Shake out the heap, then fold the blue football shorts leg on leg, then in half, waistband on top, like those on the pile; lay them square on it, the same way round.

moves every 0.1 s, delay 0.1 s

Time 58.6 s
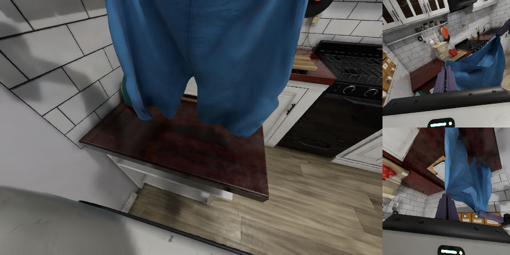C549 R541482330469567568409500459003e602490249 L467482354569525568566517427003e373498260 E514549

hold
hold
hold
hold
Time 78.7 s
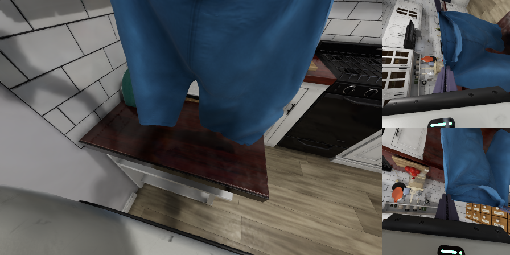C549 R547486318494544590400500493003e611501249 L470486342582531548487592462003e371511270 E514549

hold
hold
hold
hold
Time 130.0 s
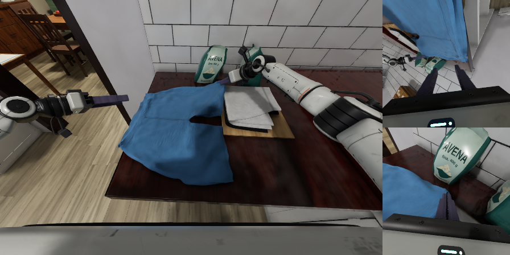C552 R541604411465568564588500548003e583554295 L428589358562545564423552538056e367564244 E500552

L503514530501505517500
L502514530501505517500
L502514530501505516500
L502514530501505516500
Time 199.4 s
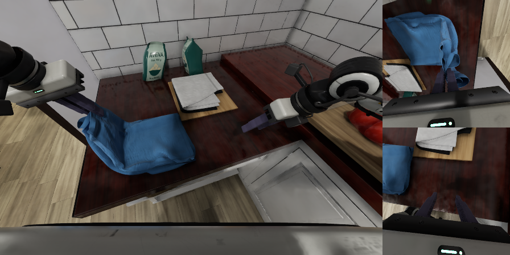C552 R554595322473592530594517531060e628547254 L426573322502595533405512471007e379488247 E500552

L521490506497501510500e529483529
L519493506497501509500e525491527
L519495506498501508500e524494526
L514496504499500506500e518496519
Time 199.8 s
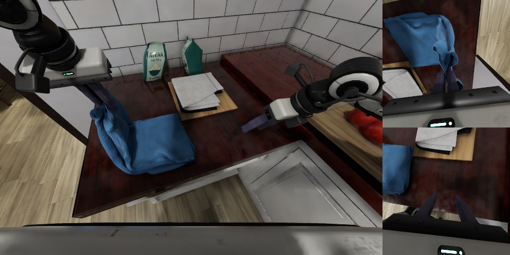C552 R554595322473592530594517531060e628547254 L436569324487595528404495472007e392483259 E500552

L506498502e508499509
hold
hold
L500499500
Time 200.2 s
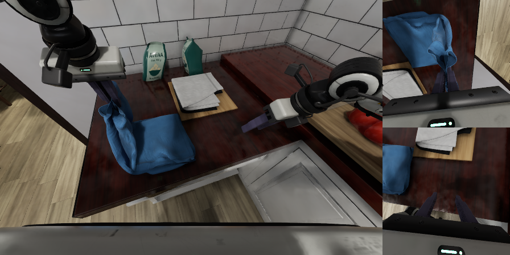C552 R554595322473591530594517531060e628547254 L438568325483595528405492472007e394483261 E500552

hold
hold
hold
hold
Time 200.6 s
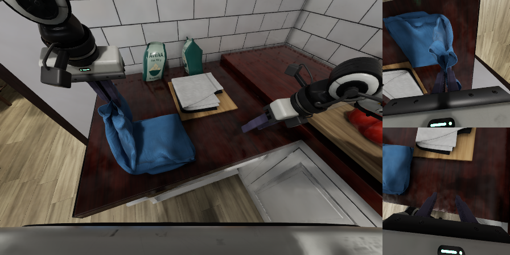C552 R554595322473591530594517531060e628547254 L438568325484595528404492472007e394483261 E500552

hold
hold
hold
hold
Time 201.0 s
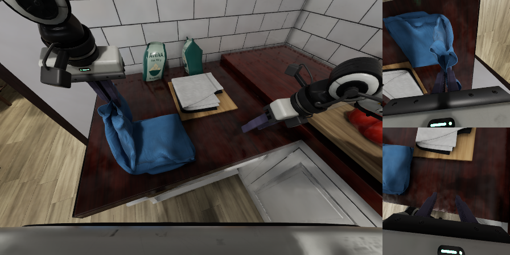C552 R554595322473591530594517531060e628547254 L438568325484595528404492472007e394483261 E500552

hold
hold
hold
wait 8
L500501500501500494500e483512495
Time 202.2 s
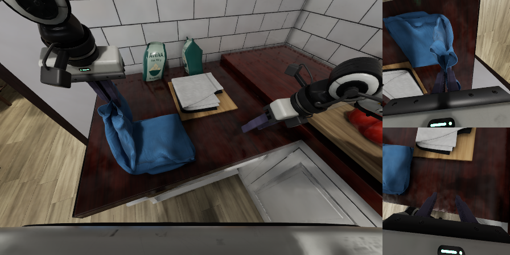C552 R554595322473591530594517531060e628547254 L438568325484595528404492472007e394483261 E500552

L500502500503500487500
L499503499505500484500
L500502499505500484500
L500501500505500485500
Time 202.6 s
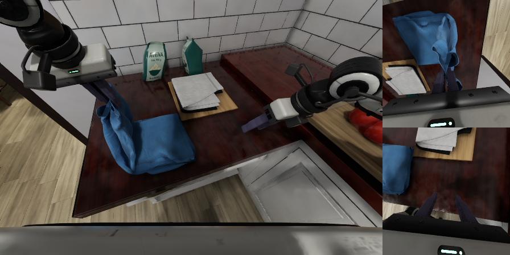C552 R554595322473591530594517531060e629547254 L438569325502594533405512472007e380492254 E500552

L499502500505500485500
L499501500505500485500
L499501500504500485500
L500501500504500484500
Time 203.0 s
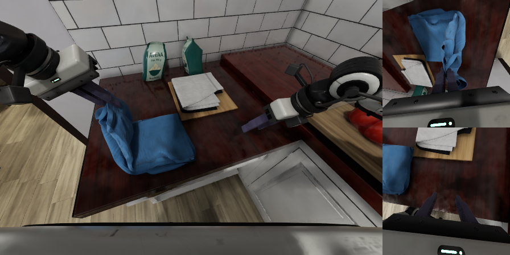C552 R554595322473591530594517531060e628547254 L438570325523589539410535474007e368507245 E500552

L500501499505500484500
L499500499505500485500
L499499500505500485500
L499500500504500485500
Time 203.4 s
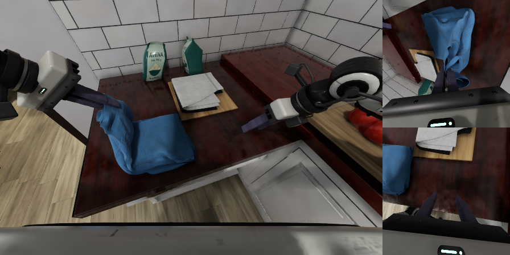C552 R554595322473591530594517531060e628547254 L438570325543578545421557477007e361525235 E500552

L498500500504500486500
L498500500503500491500
hold
hold
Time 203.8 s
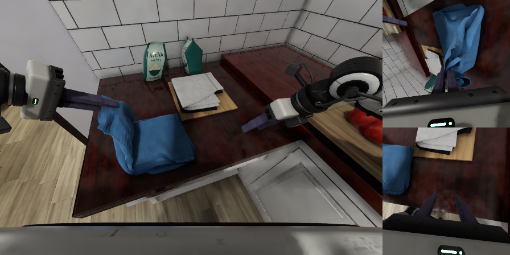C552 R554595322473591530594517531060e629547254 L437570325556567549432571480007e360536229 E500552

hold
hold
hold
hold
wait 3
